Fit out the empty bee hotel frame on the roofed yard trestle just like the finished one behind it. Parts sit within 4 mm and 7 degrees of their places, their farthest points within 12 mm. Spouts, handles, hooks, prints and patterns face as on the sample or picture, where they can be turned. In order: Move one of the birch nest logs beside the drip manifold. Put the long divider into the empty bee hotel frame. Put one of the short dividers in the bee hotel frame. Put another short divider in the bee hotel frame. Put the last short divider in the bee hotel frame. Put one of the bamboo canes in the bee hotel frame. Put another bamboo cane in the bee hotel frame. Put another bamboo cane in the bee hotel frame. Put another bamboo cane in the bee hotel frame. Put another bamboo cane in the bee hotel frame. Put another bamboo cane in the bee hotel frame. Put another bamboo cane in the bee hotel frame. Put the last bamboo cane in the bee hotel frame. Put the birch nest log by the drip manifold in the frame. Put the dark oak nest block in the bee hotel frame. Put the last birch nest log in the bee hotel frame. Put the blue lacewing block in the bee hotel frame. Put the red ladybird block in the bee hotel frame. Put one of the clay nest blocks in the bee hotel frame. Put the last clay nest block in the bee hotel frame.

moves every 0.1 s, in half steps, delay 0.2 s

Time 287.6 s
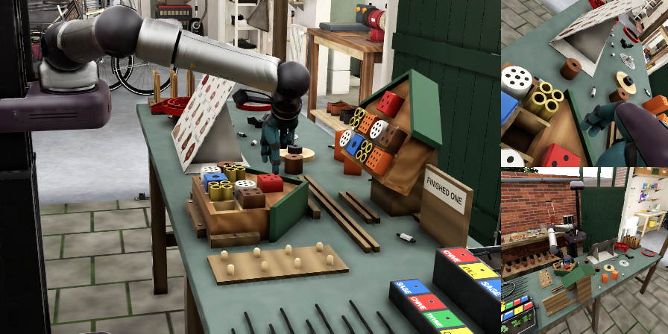C518 R515608595501600499489501599073t516502624i524591625m507590625r490541560l478540554e436532565

R543480642502576499500r500500502
R549482640501576497500r500500502
R557482637501576497500i500499500r500500502l501500501
R567482629501578497500r500500502
R577484623499578498500
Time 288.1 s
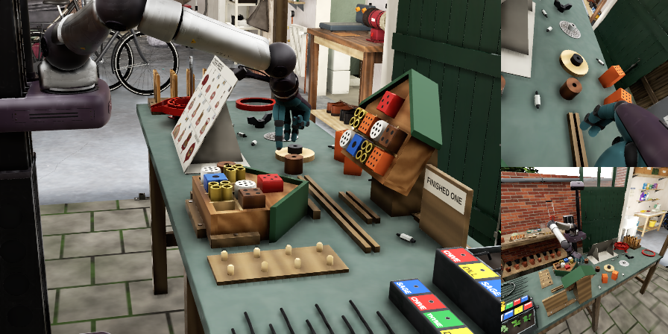C518 R524602623500600499542501591073t515503624i524591626m507591626r490540564l478540558e438519570

R589486613499576498500l500499501
R597486606499574498500
R609484598501574497500
R617482592501574496500
R622486588499574496500
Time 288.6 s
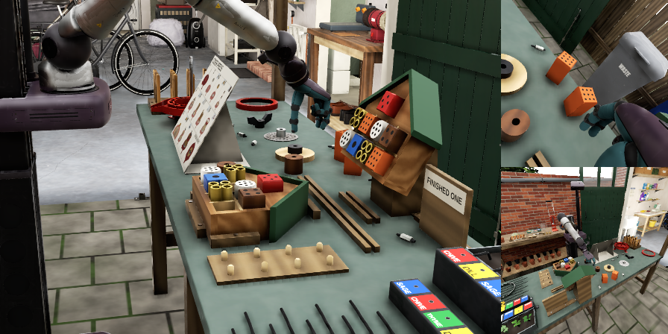C518 R541600649498600499585502553072t515503624i524590626m507591626r490540566l479539560e453500602

R619492585497574497500e546554704
R602510574497572497500e541582676
R580530559497568497500
R549540538499554496500
R524538521499538496500
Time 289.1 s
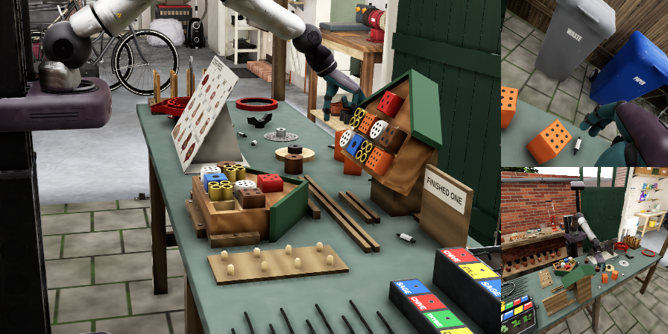C518 R567599668498600501600502499072t515503624i524590626m507591626r490540566l478539560e464504646

R506524506499520496500
R500512500
hold
hold
hold
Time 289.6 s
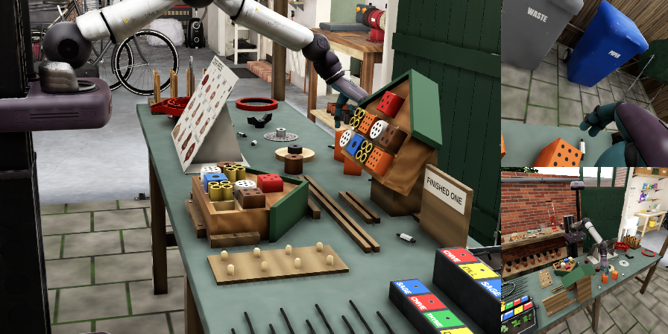C518 R574606673500600500596500472072t515503624i524590626m507591626r490540566l478539560e467516661

hold
hold
R499498496
R498500494
hold
R499500496
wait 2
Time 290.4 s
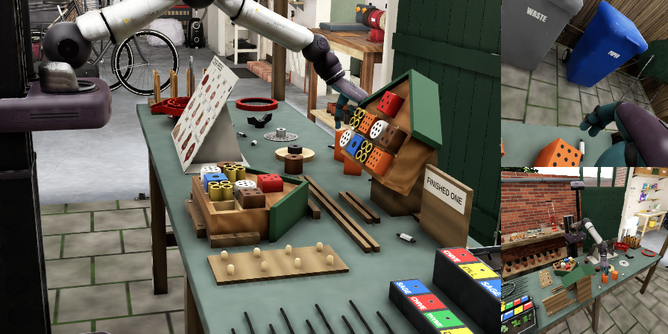C518 R574606673501600500596499472072t515503624i524590626m507591626r490540566l478539560e467517661

R499510498500498500500t500502500i500498500m500498500
R501522497t500505500i500496500m500495500
R505542496500496500500i500495500
R505554496500494500500t500505500i500495500m500495500
R503552497t500505500i500495500m500495500
R499542498i500495500m500495500
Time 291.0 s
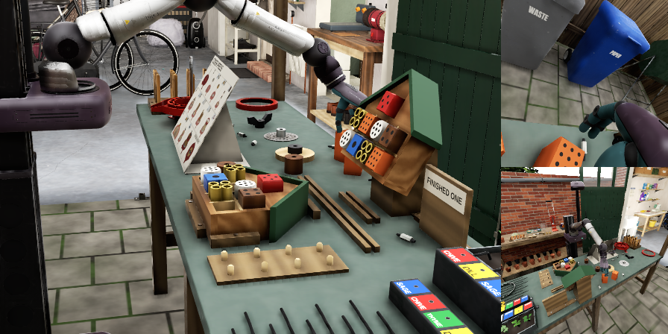C518 R574610673500600500596500473065t515507624i524586626m507587626r490540566l478539560e468519660

R499522498t500504500i500495500m500495500
Rt500504500i500495500m500495500
Rt500504500i500495500m500494500
Rt500504500i500495500m500494500
Rt500504500i500499500m500494500
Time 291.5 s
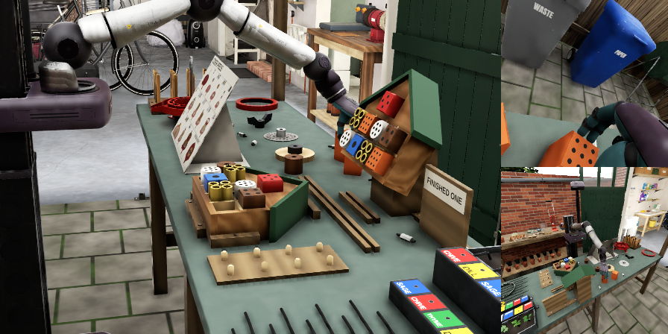C518 R575618673500600500597500475051t515513624i524579626m507579626r490540566l478539560e470525661

Rt500503500i499498500m500498499
Rt501511499i499494499m500495498r500500498l500501498
Rt501519497i499490498m499491497r500500497l501500497
Rt502522496i499489498m499489497l501501497
Rt502522495i499488498m499488497r500500497l501501497
Rr500500497
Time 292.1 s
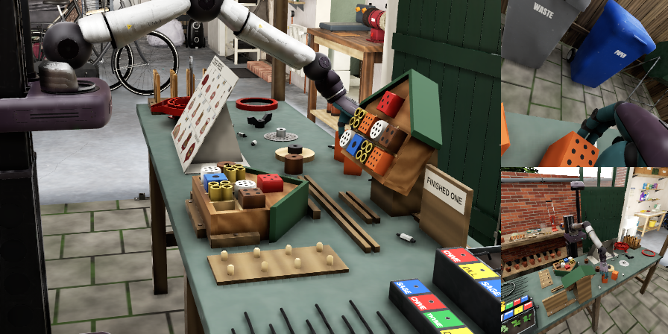C518 R575618672500600500597500475044t515517624i524575625m506575625r490540564l479539558e470525661

R497492499r500500497l500500498
R497480499t501522496r500500497l500500498
R497454497500498500500
R496422495500496500500r500501497l500501498
R486394486500492500500
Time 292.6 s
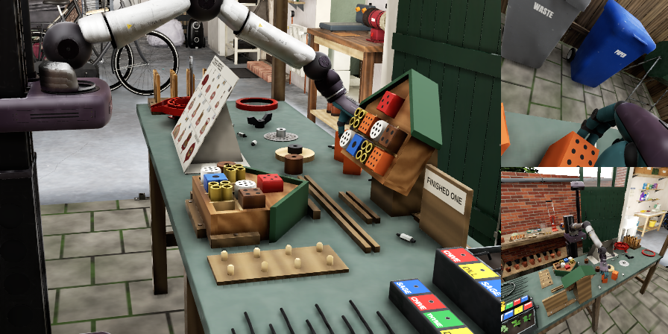C518 R575617672500600500597500475043t515517624i524575625m506575625r490540560l479540554e470524661

R473382471500490500500
R454384453500488500500m500489497r499501499l500501498
R432396433500486500500
R414414413501484502500
R401428399501482502500r500501499
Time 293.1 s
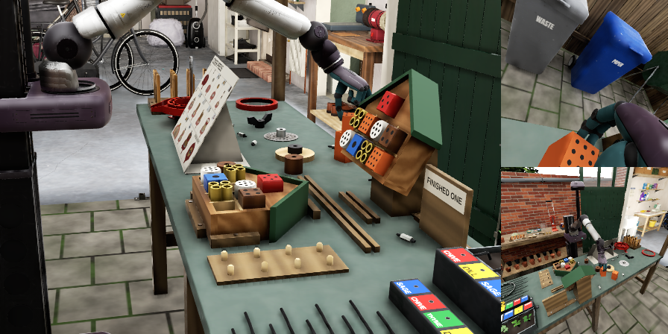C518 R570595667500600500598500482043t515517624i524575625m506575625r490541557l478541551e464508655

R394442391501480502500
R389452389500480500500
R386462387500482500500
R386472386500482500500
R386484386501482502500
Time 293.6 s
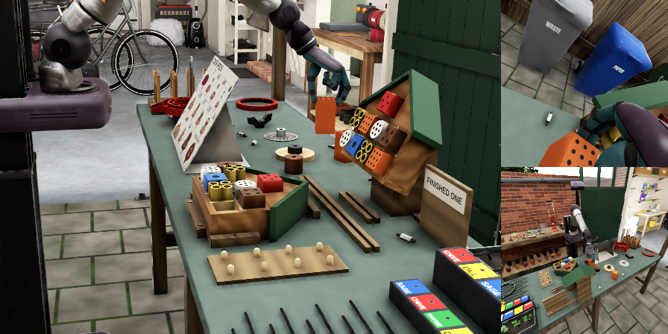C518 R548581645500600500600500496043t515517624i524575625m506575625r490542556l478542551e447484636

R388494387501482502500e411476381
R389506389501482502500
R388516387502484499500
R388524387502484499500
R389530389501484502500
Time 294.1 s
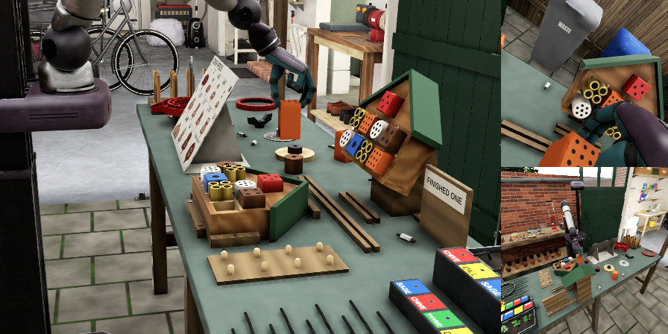C518 R523580620500600499600500509043t515517624i524575625m506575625r490542556l478542551e427475612

R397532394501486502500
R408534407501486502500
R429534430500490500500
R452532455500492500500
R476526479
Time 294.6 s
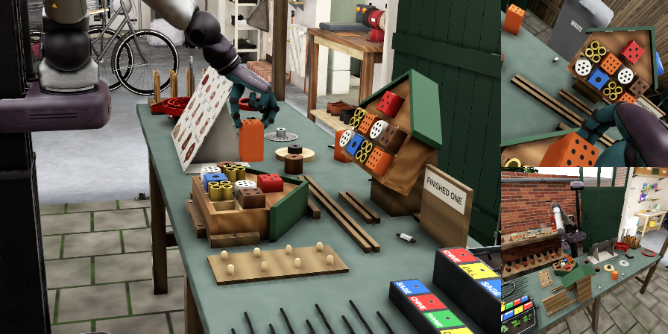C518 R501587597500600500598500521043t515517624i524575625m506575625r490542556l478542551e407480589

hold
R497504497500498500500
hold
R498496501500500500500
hold
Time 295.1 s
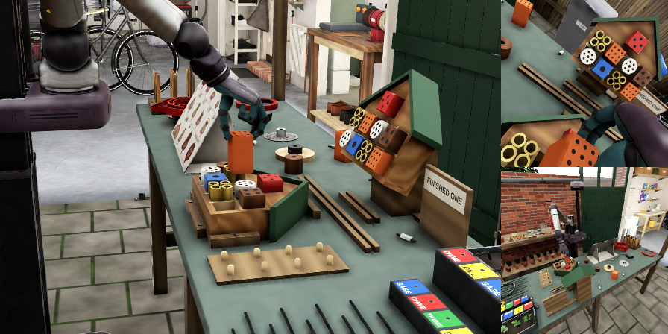C518 R496592593500600500597500524043t515517624i524575625m506575625r490542556l478542551e402484581

hold
R498510505
R498524507498500501500
R498542507
R499550504t500523495r500501500
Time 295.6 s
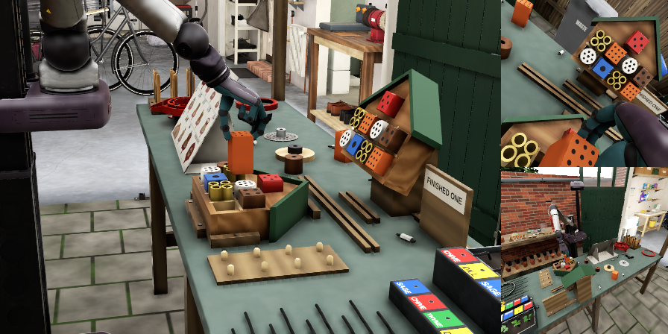C518 R496593593500600500597500523043t515517624i524575625m506575625r490542556l478542551e402484581

R499554503
R498552501
R498554501500500500500
R498556501
R498548501
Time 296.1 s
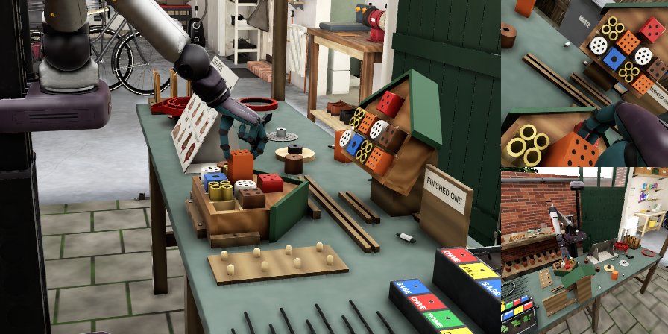C518 R497604593499600499597501524043t514517624i524574625m506575625r490543556l478542551e409489578

R498534501
R498518501
Rt503522495
hold
hold
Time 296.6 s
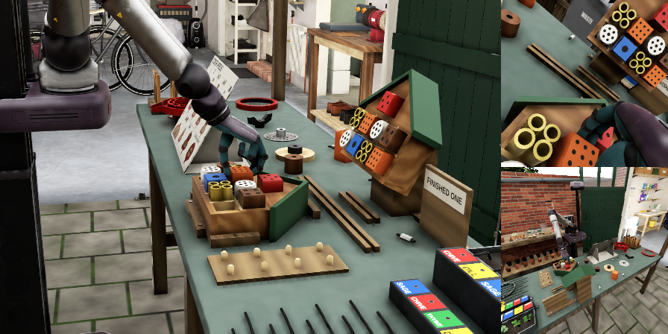C518 R497613593499600500597501524043t514517624i524574625m506575625r490543556l478542551e414494574

hold
hold
R499496503
R498494505
hold
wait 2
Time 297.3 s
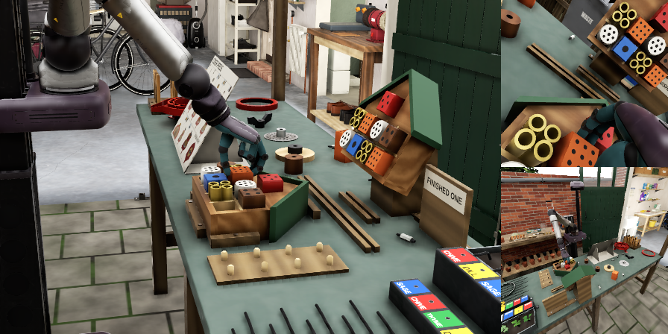C518 R497613594499600499597501524043t515517624i524575625m506575625r490543556l478542551e414494575

hold
Rt501511498i500494499m500494498
R498494501t501500500i500499500m500499500
R498486501t500498500i500502500m500502500
R499476503t500497500i500505500m500505500
R501468504t500491500i500511500m500511500r500499502l500499501
R508468510500498500500t500488500i500514500m500514500r500500504l501498505
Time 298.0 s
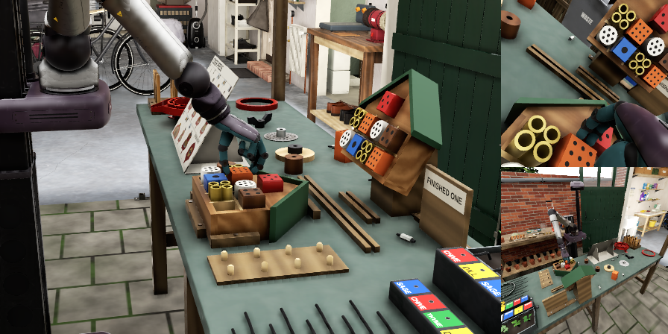C518 R497612594500600499597501523046t515514624i524576625m506576626r490543556l478542551e414494575

R529470528500496500500t500491500r500499504l500499504
R558474550t500496500l501498504
R588478575500494500500r500497504l500499504
R608482591500492500500r500498504l501499504
R618484601500490500500r500499505
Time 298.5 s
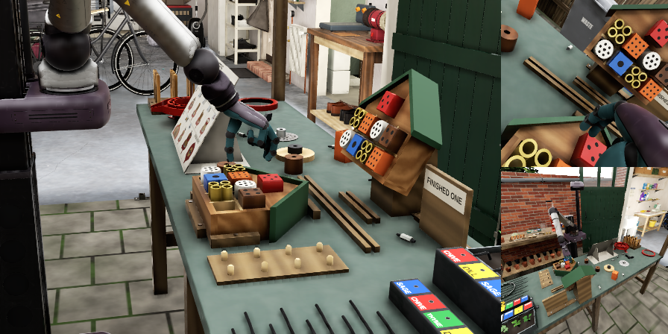C518 R503605599500600500597501525072t515503624i524590626m507590626r490542561l479539555e416490579

R619484604500492500500r500500502
R617486609499492498500r500500502l500500501
R614486613499492498500
R610486618499492498500
R603488623499492498500
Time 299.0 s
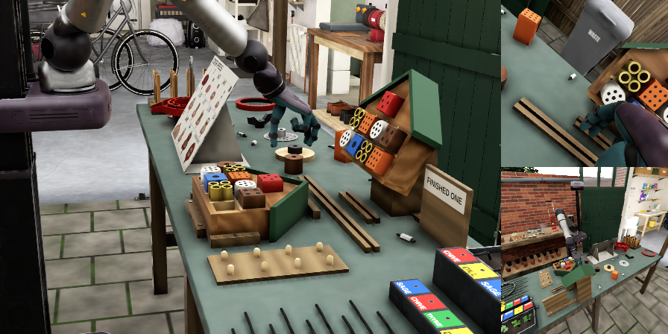C518 R529602622499600500595501532073t515503624i524590625m507591626r490540566l479539559e438491595

R595492630499490498500
R587494633501490497500
R580496637501492497500
R573498642499492498500
R564502647500492500500
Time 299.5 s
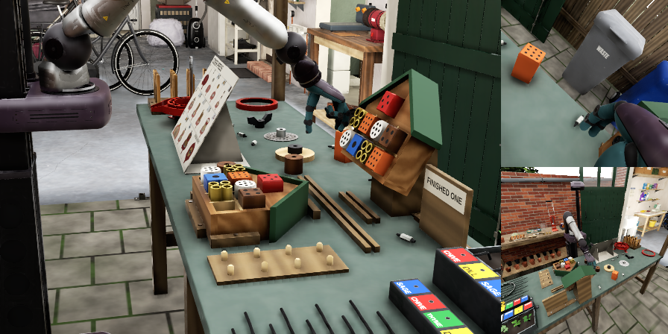C518 R552601649499600500592501538073t515503624i524590625m507591626r490540566l479539560e456498614

R559502649500492500500
R554504648501492497500
R553506645499492498500
R546510630499492498500
R538516608499494498500
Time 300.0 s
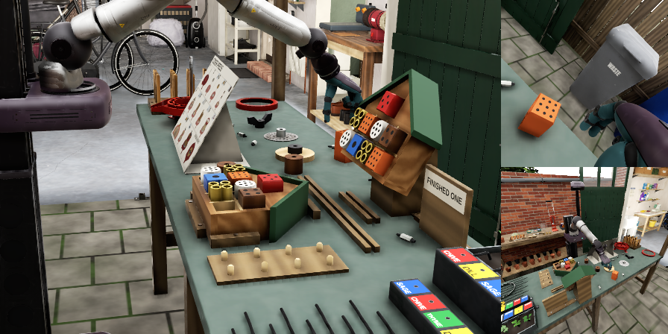C518 R566602682499600500590501544073t515503624i524590625m507591626r490540566l479539560e467510636

R526520574501496497500
R515520542
R505514515502498499500
hold
hold
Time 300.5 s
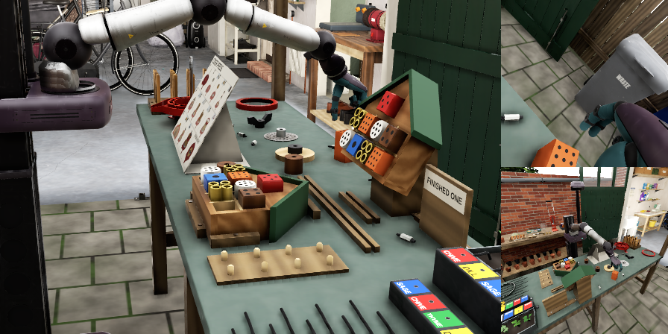C518 R573606702500600500588500547073t515503624i524590625m507591626r490540566l479539560e473526652

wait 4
R499498496
hold
hold
hold
R497510499500494500500t500505500i500495500m500495500
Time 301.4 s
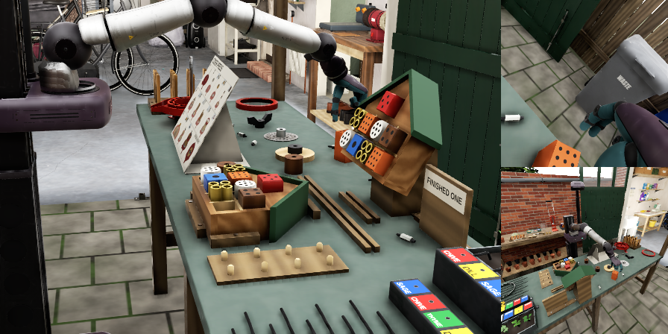C518 R574606702500600500588500548073t515503624i524590625m507591626r490540566l479539560e473527652

R497522499500488500500
R500542500500484500500m500495500
R500554500500484500500t500504500i500495500m500495500
R500554500500488500500t500504500i500495500m500495500
R497542499t500504500i500495500m500495500
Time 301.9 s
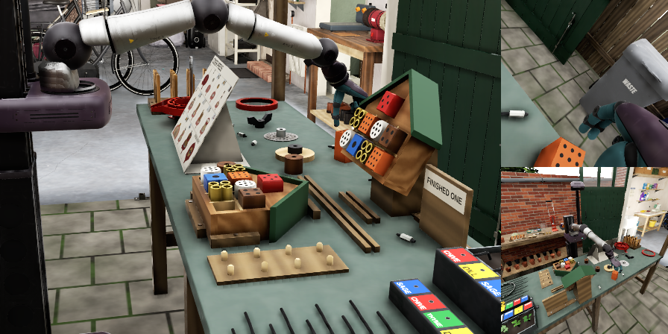C518 R574611702500600500584500554063t515507624i524586625m506585626r490540566l479539560e474531651

R497522499t500504500i500495500m500495500
R497508499t500504500i500495500m500495500
Rt500504500i500495500m500494500
Rt500504500i500495500m500494500
R497500497500498500500t500504500i500495500m500500499
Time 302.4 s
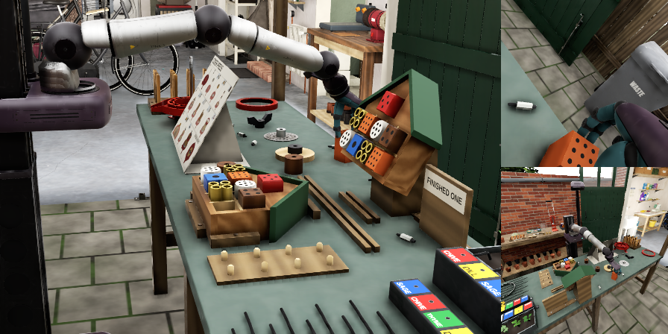C518 R574618702500600500582500557049t515514624i524578626m506578626r490540566l479539560e476538651

Ri500498500m500498499
Rt501512498i499495499m500494498r500501498l500501498
Rt501519496i499491498m500489497r500500497l501500497
Rt502521496i499489498m499488497r500500497l501500497
Rt502521496i499487498m499487497r500500497l501501497
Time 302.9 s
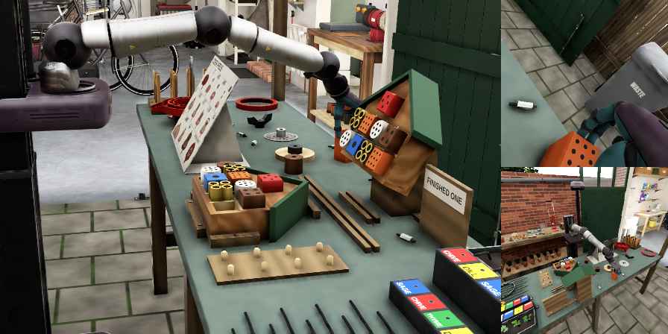C518 R574618702500600500582500558044t515516624i524575626m507576625r490541565l479539559e476538651

R497496499r500500497l501500497
R497484499r500500497l500500498
R496468499t502522496r500500497l500500498
R496436495501502497500
R492408488501504497500i499489498m500489497r500501497l500501498e491436482
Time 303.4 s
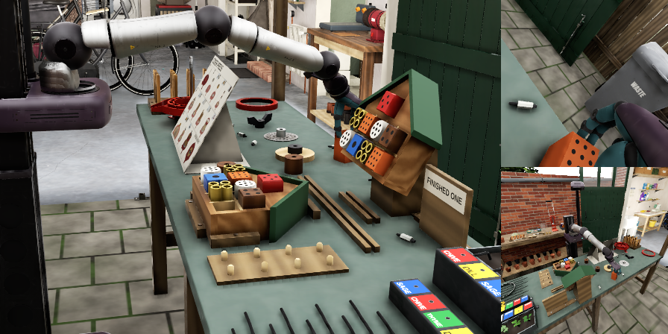C518 R574618702499600500582501558043t515516624i524574626m506574625r490540560l479539554e476538651

R481390469500506500500e482410466
R466390444500508500500
R448410412500508500500r499501499l500501499
R430438387500510500500
R420464369501510502500
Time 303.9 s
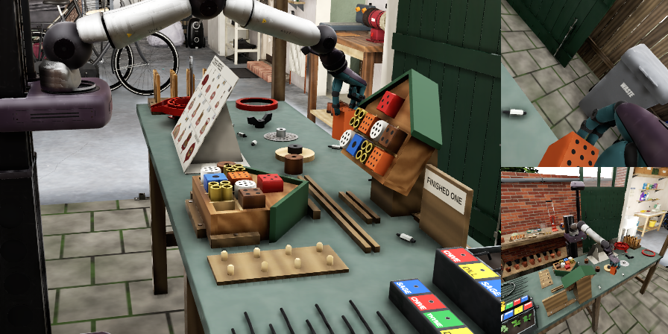C518 R570598696500600500584500554043t515516624i524574626m506574625r491541557l479540552e472522645

R415480362501510502500r500501499l500501499
R415488360501508502500
R413492361500508500500
R413492361500510500500
R412492359498510501500
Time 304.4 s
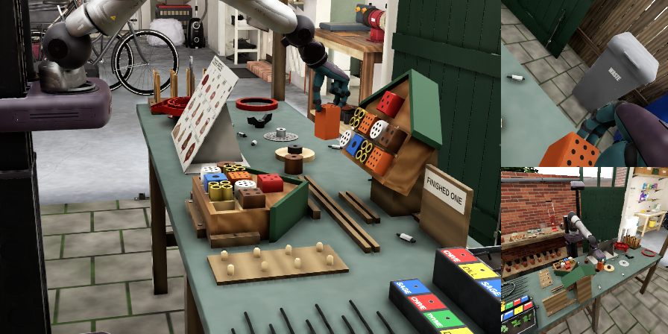C518 R553592667500600500588500548043t515516624i524574626m506574625r490542556l478542551e459498625

R412492359499510503500
R413490361501510502500
R413490361501510502500
R415490360500510500500
R413492361500508500500
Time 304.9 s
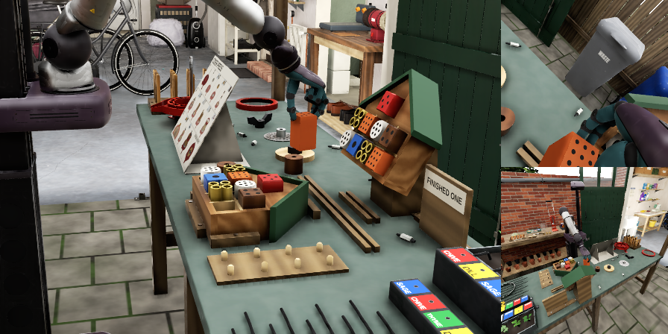C518 R534591636501600500591500541043t515516624i524574626m506574625r490542556l478542551e443488606

R413492361500508500500
R413492361501510502500
R415490360501510502500
R415490360501510502500
R413492361500510500500
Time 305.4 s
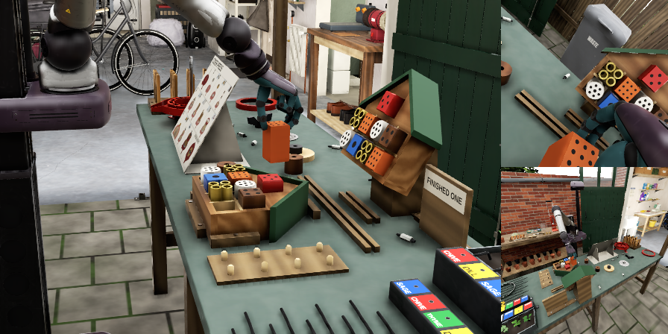C518 R515589605500600500594500534043t515516624i524574626m506574625r490542556l478542551e422485588

R413492361500510500500
R414494365500510500500
R423498379498508501500e420524465
R435506400498508501500
R455514431t500523495r500501500
